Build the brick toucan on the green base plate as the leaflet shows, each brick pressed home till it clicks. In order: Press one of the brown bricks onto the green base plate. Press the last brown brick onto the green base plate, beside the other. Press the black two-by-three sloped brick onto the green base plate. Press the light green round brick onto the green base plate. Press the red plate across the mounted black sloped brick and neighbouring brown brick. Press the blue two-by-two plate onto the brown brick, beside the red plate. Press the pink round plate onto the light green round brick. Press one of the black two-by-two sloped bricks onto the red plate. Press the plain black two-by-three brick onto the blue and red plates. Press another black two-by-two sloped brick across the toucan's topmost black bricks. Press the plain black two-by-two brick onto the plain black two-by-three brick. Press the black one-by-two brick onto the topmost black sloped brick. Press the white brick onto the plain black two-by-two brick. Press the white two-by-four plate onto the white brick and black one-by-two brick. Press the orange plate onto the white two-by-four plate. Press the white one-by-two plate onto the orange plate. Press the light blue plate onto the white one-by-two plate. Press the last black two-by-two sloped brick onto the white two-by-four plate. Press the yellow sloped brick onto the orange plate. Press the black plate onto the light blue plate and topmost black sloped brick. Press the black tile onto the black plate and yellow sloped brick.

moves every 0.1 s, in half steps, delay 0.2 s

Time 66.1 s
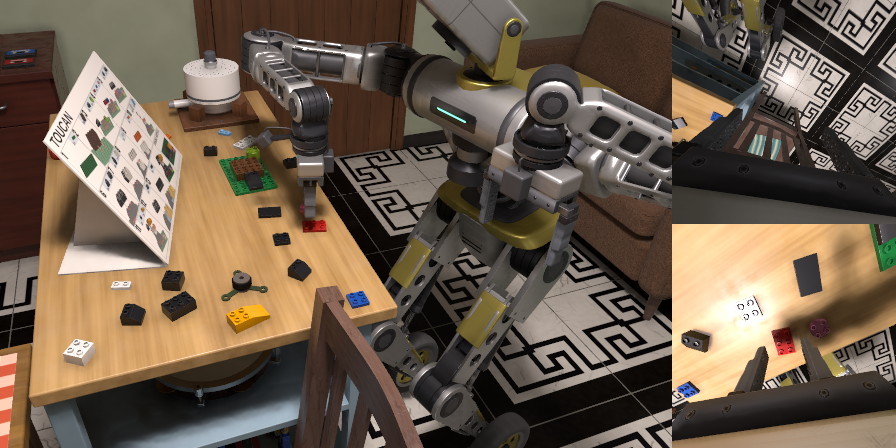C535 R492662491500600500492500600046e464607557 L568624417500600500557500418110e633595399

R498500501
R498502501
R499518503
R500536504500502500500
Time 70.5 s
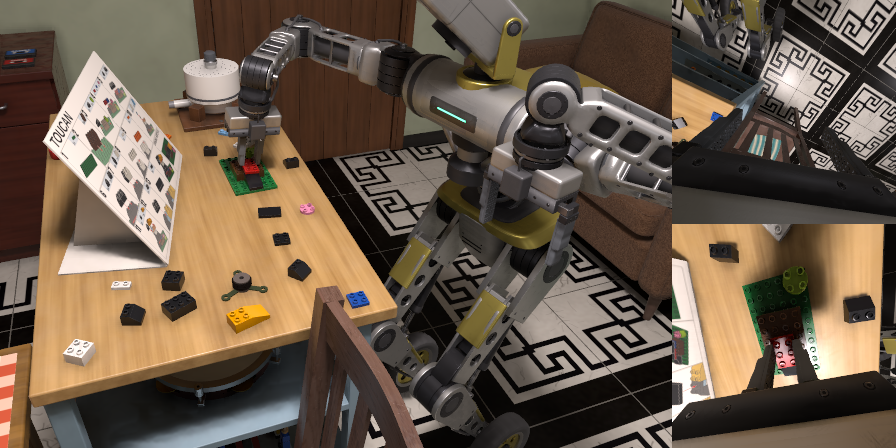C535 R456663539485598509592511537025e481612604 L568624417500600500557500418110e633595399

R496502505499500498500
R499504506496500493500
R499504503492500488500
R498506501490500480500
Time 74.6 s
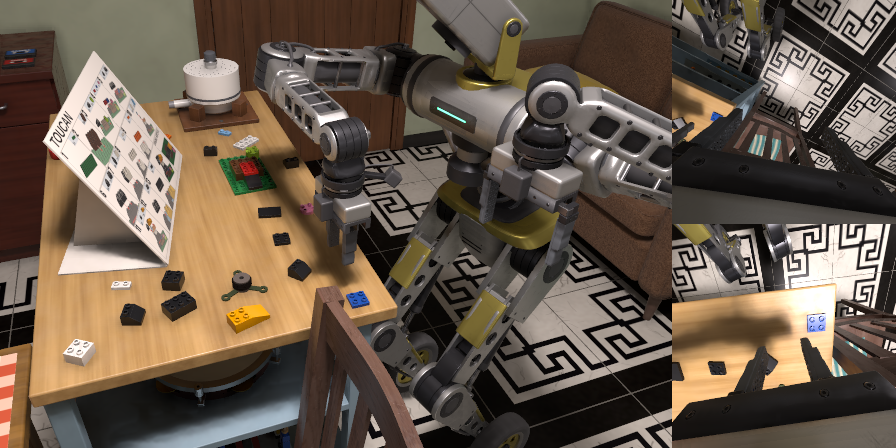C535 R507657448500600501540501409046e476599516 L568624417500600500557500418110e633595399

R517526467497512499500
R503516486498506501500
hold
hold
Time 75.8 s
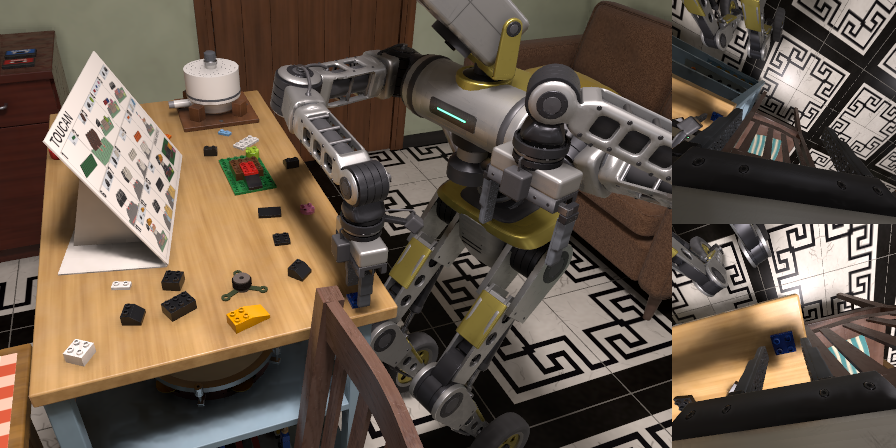C535 R514670437500600500532500405046e485606503 L568624417500600500557500418110e633595399

hold
R500500500500500500467
hold
hold
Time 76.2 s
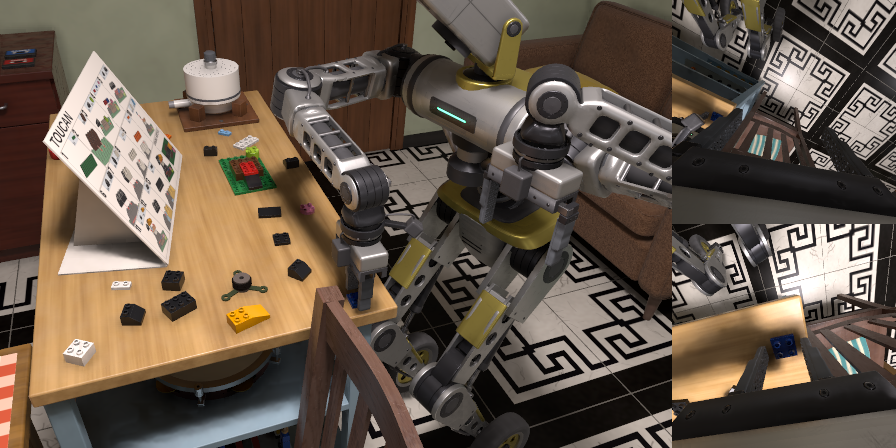C535 R514671438500600500533500405046e485607503 L568624417500600500557500418110e633595399

hold
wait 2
R500474500500504500500
R500446500500508500500
R500418500500518500500
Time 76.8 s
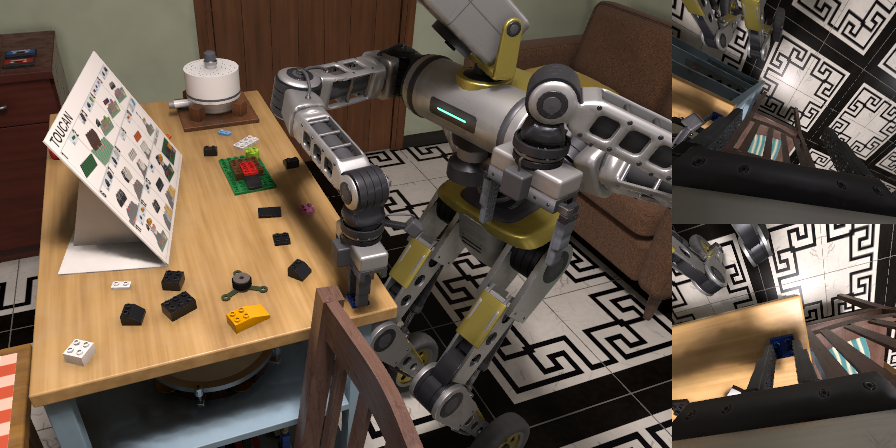C535 R514670438500600500532500405025e485607503 L568624417500600500557500418110e633595399

R498398501502532499500
R488386503502544499500
R473396506500550500500
R441450512500554500500
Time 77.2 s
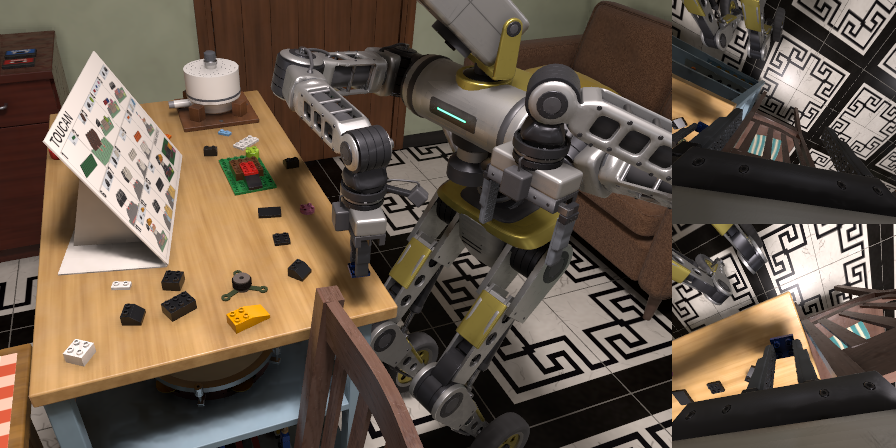C535 R513651438500600500515500401025e486598504 L568624417500600500557500418110e633595399

R417510518500554500500
R417552518500546500500
R432564516500536500500
R454556511500524500500
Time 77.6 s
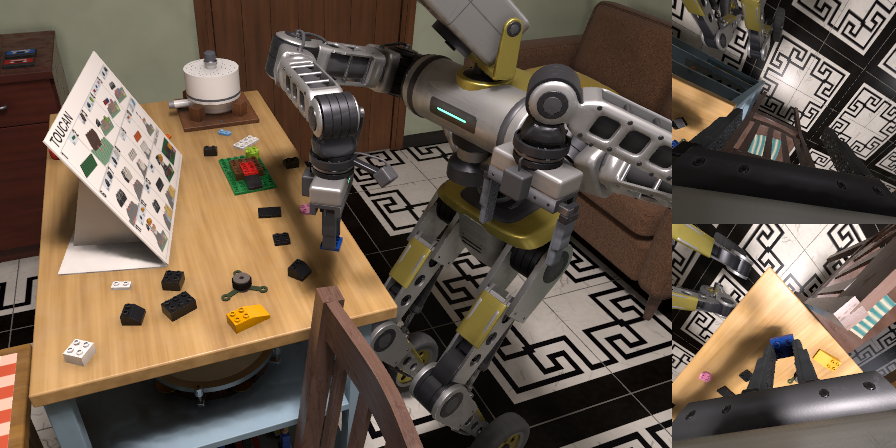C535 R499644441500600500475500403025e483592510 L568624417500600500557500418110e633595399

R474540505500512500500
R489522502
hold
hold
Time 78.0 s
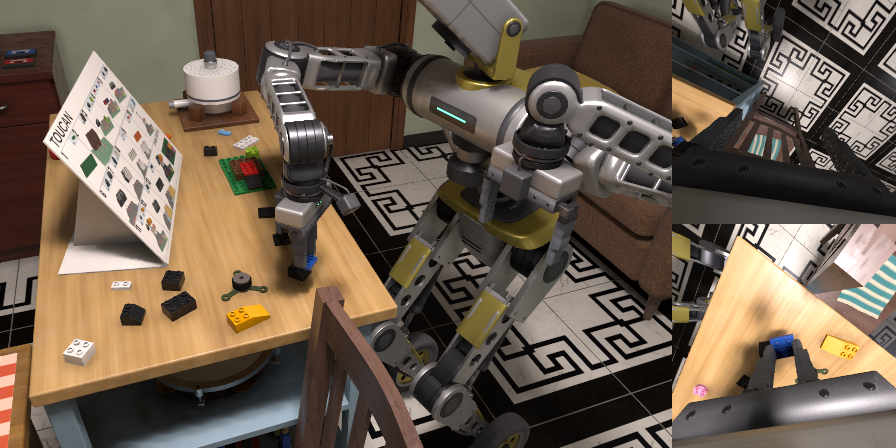C535 R491655442501600500460500408025e478598514 L568624417500600500557500418110e633595399

hold
B500500498
B500500490
B500500478
R498500501500502500500 B500500466
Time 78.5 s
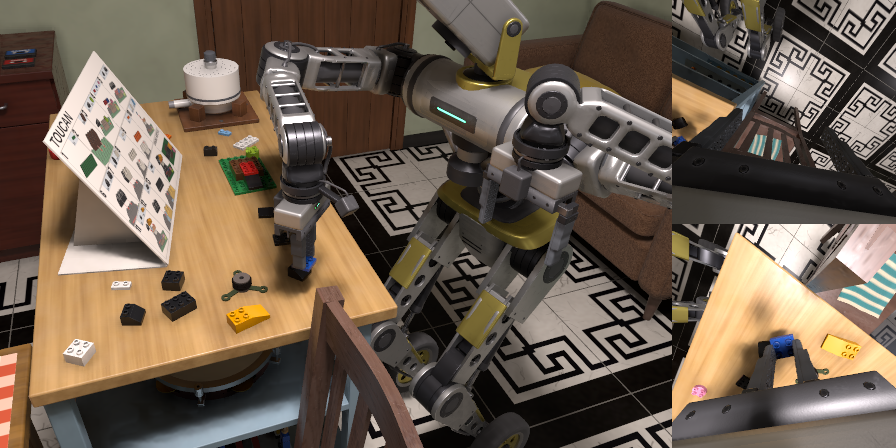C535 R490655443500600500460500408025e478598514 L567624417500600500557500418110e632595399

L498500501 B500500456
B500500447
R498500501 L498500501 B500500439
B500500433
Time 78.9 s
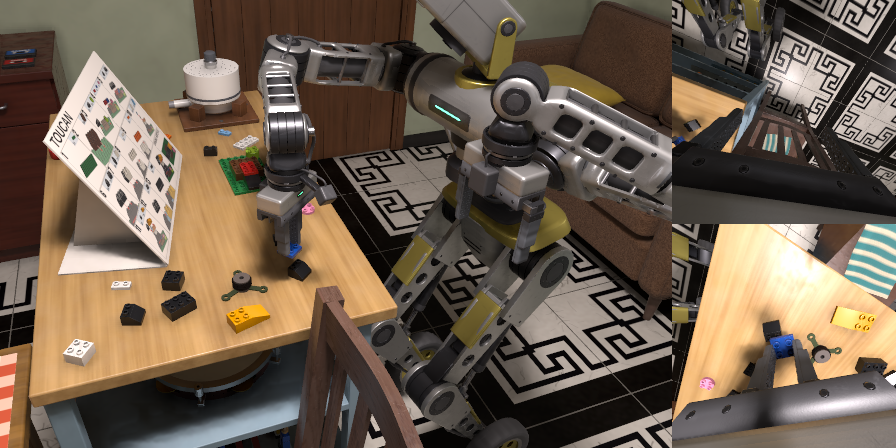C535 R482655454500600500449500414025e478598524 L556624419500600500547500412110e621595395

B500500428
B500500424
R501500502 B500500422
B500500422
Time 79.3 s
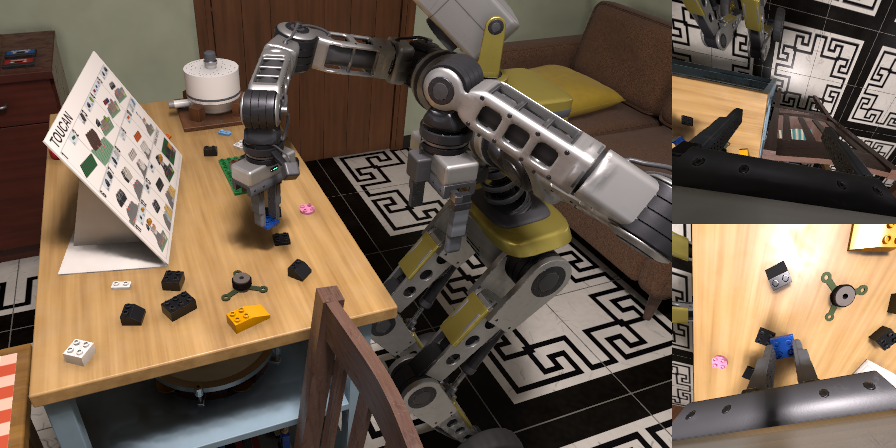C535 R471655475500600500433500426025e481598544 L536624426500600500528500404110e596594389

B500500424
B500500428
B500500433
B500500440
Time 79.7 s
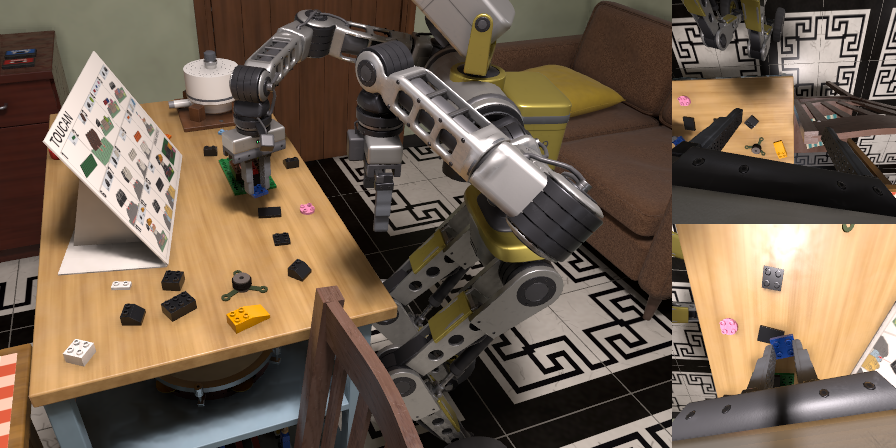C535 R465655502500600500417500444025e491598567 L516624439500600500505500400110e565594389

B500500448
R499500498 B500500458
B500500468
R501500497 B500500479
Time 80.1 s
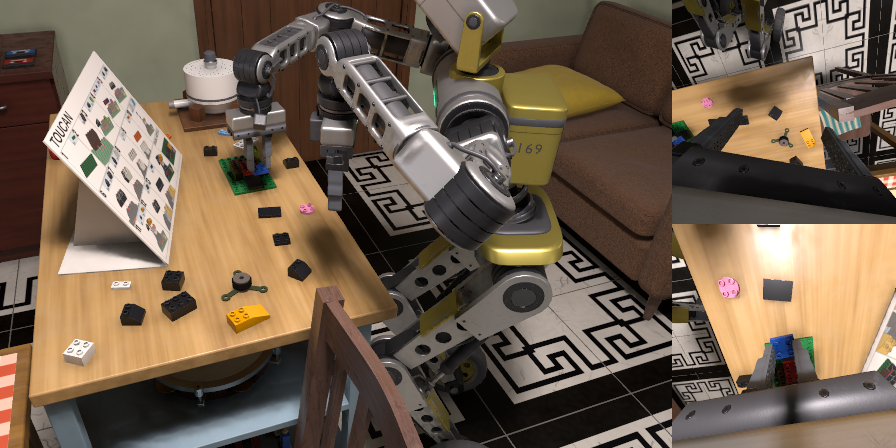C535 R464655523500600500409500459025e501598582 L503624452500600500487500401110e542594394

L501500497 B500500491
R501500497
hold
hold
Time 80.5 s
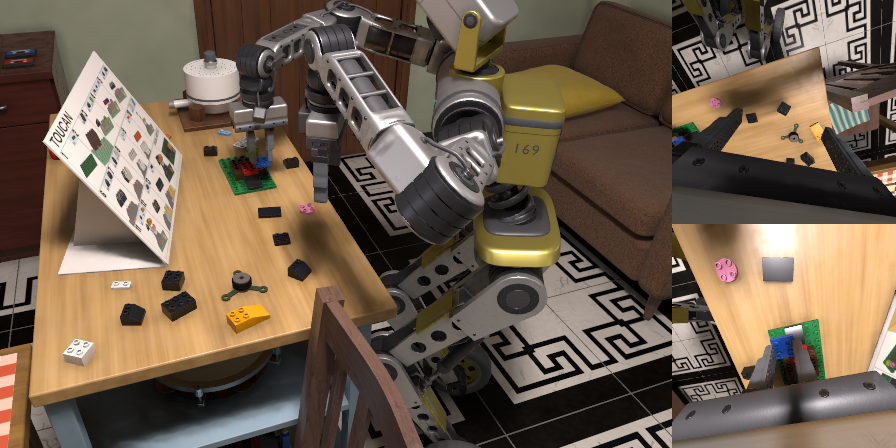C535 R464655528500600500407500464025e506598587 L500624455500600500482500402110e533595397

hold
R491494515
R480490532
R467498552
